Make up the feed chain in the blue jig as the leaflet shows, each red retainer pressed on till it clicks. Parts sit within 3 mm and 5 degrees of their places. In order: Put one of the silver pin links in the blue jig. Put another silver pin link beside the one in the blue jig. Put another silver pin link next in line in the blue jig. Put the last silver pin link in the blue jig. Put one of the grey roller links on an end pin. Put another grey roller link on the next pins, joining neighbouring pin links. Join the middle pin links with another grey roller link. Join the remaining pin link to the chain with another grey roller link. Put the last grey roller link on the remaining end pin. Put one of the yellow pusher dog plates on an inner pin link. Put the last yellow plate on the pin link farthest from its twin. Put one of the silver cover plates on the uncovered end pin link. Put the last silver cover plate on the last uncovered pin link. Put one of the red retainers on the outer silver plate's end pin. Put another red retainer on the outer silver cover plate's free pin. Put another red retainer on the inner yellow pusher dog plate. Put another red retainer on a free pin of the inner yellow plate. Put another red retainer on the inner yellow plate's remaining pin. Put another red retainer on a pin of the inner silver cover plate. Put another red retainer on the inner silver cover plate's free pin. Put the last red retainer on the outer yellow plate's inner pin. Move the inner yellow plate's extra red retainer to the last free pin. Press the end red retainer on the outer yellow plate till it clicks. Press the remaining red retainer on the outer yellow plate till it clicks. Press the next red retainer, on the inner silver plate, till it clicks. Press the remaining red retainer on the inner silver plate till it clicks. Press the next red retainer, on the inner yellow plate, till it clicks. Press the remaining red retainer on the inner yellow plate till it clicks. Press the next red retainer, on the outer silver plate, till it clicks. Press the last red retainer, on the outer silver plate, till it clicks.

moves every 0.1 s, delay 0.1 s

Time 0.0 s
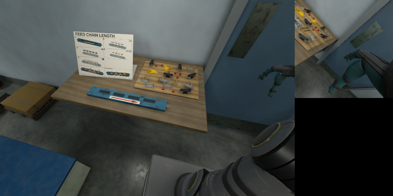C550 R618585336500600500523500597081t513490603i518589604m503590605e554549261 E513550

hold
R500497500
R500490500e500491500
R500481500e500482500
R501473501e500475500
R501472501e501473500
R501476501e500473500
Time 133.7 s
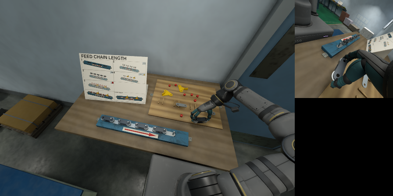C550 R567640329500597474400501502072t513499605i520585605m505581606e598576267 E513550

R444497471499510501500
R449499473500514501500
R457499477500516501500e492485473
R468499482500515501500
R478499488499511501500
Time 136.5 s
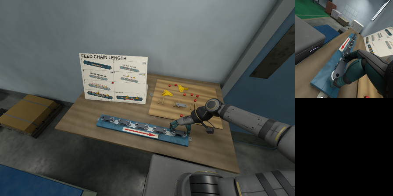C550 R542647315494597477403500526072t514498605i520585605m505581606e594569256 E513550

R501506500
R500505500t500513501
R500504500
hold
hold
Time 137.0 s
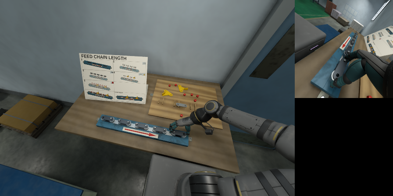C550 R542650315494597477403500526072t513499605i520585605m505581606e595570257 E513550

hold
Rt500512501
R501500500t500506501i499495501m500498500
R501501501t501500500i500501500m500501500
Rt500499500
Rt500498500i500501500m500502500
R500500500t500498500i500501500m500502500
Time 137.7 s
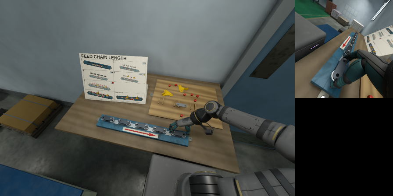C550 R542650315494597477404500526076t513496605i520587605m505583606e595570257 E513550

Rt500497500i500502500m500503500
hold
Rm500502500
R500497500t500498500i500500501m500502500
R500493501
R502490505501503499500m501502500
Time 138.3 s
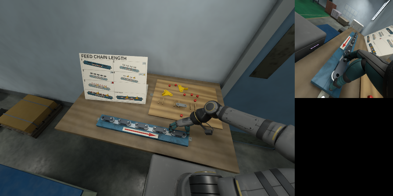C550 R542650315494597477403500526081t513493604i520589604m505586606e595570257 E513550

R504489511501507499500t500499500
R508490523503513499500t500505500i500496500m500495499
R512494535504521499500t500511500i500490500m500489499
R516497547505528498500i500490500m500489500
R519499555505533497500t500509499m500487500
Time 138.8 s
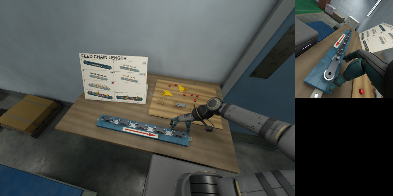C550 R544646324492598481409501542067t513499606i520579607m505580605e593567257 E513550

R520499560506536496500t500506499i500493499m500488500
R521500563506538495500t499510500i500490500m500488500
R521500563506539494500t500512500i500489500m500488500
R520500564505539494500t500511500i500489500m500488500
R520500564504538494500t500510500i500488500m500495500
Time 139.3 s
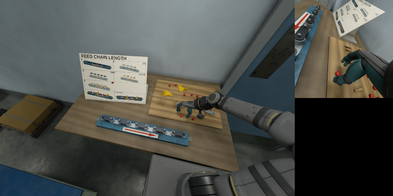C550 R552647346491599491439501579041t513512605i520567606m505563605e587563264 E513550

R520499564504537493500t500509500i500494500m500495500
R520498565504534493500t500503500i500495500
R520496565504528494500t500501500m500499500
R520496566503520495500t500504499i500496499m500498499
R520498565502513497500t500502500i500499500m500499500
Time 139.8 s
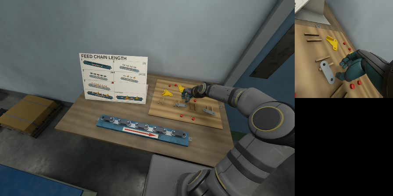C550 R562647376497600499488501599021t513522605i520555606m505555605e568560286 E513550

R519500561t500503499i500498499
R518502555t500501500i500501500
R515504544t499500500
R511507531t500499500
R507507519
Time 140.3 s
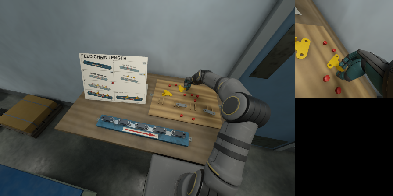C550 R569647399499600499496501600017t513524604i520554605m505554605e568574300 E513550

hold
hold
hold
hold
hold
hold
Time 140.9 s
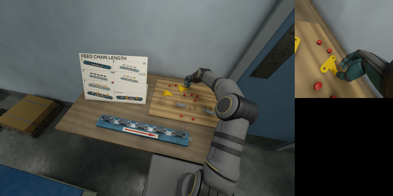C550 R570649402500600500496500600018t513524604i520555605m505554605e568577302 E513550

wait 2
R500503499
R500506498
R500511498
R500514498
R500514498
R500511499t500502500i500498500m500497500
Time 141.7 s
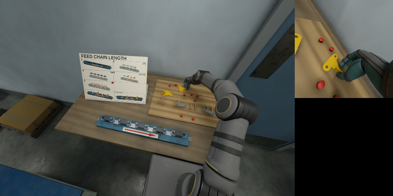C550 R570652402499600500496500600018t513524604i520555605m505554605e568577303 E513550

R500506499500500499500t500504500i500495500m500495500
R500504500m500495500
Rt500503500i500495500m500495500
Rt500503500i500495500m500495500
Rt500503500i500495500m500495500
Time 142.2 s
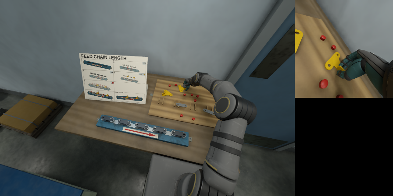C550 R570655402500600500496500600008t513528604i520549605m505548605e568578303 E513550

Rt500503500i500495500m500495500
Rt500503501i500495500m500499500
Rt500501501i500497500m500499500
Rt500505498i499497498m500497498
Rt501511495i498495497m499494497
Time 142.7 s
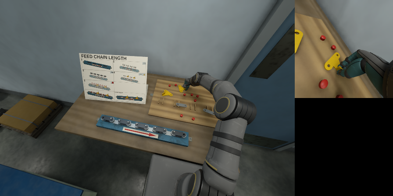C550 R570655402500600500496500600001t513530605i520543606m505544605e568578303 E513550

Rt502516493i498494497m499493496
Ri499496497
R499497498500499500500t502518493i499494497m500492497
R495492495500497500500m500493497
R487484490500492501500t502517494
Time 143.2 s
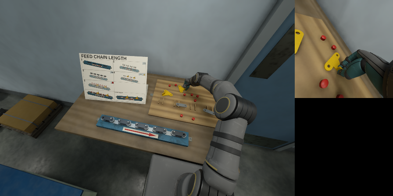C550 R569654401500600500495500600000t513531604i519543605m506542605e568577303 E513550

R478473483501486501500
R468468475502480501500
R459467467502474501500
R453475462502470502500
R450484460501468502500
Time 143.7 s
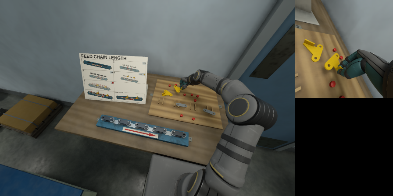C550 R558644392499600502471498596000t513531604i520543605m506543605e571570296 E513550

R449492460501467502500
R448496460501467502500
R449498460501467503500e519506490
R449499460501467503500e518509494
R449499461501467504500
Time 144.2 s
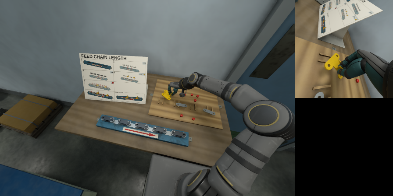C550 R536641376496600503431495572000t513532604i520543605m506543605e577567288 E513550

R448499461501468504500
R448499460500469504500
R449499460500472503500
R449499460500476502500
R449499460499483502500
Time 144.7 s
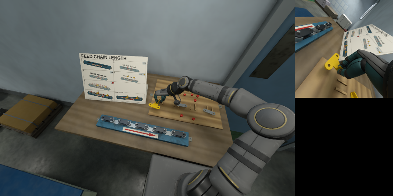C550 R514641359491600501407491536000t513532604i520543605m506543605e581571288 E513550

R449499460499489501500
R449499460
R452499462
R457499466
R466500473
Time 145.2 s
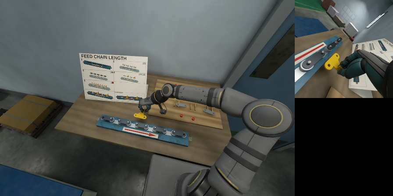C550 R493641343490600499403491523000t513532604i520543605m506543605e575567289 E513550

R476500481
R486499489
hold
hold
hold
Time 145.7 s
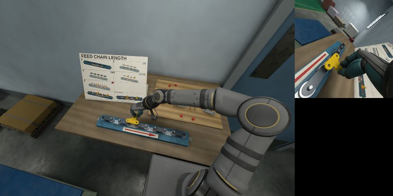C550 R484641337490599499403490524000t513532604i520543605m506543605e570563289 E513550

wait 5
R500500500501498501500
R500501500501497501500
R500501500501496501500
R501501500501496501500
hold
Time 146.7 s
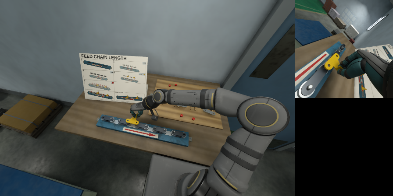C550 R484642337489599500403489520000t513532604i520543605m506543605e571565290 E513550

R501500500
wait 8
R501499500
hold
hold
R501500500
R501502500
R501503500
R501505500
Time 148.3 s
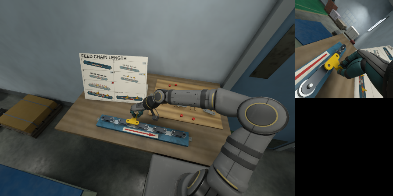C550 R484642337489599500402489518000t513532604i520543605m506543605e572566291 E513550

R500506500
R500506500
R500505500
R501504500
R501503500
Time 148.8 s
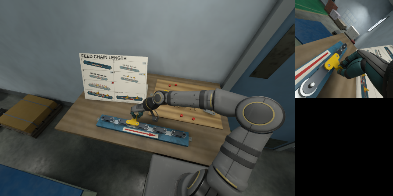C550 R484645337489599500402489518000t513532604i520543605m506543605e572567292 E513550

hold
hold
hold
R501500500t502513495i499495498m499494497
Rt500504498i500498499m499498499
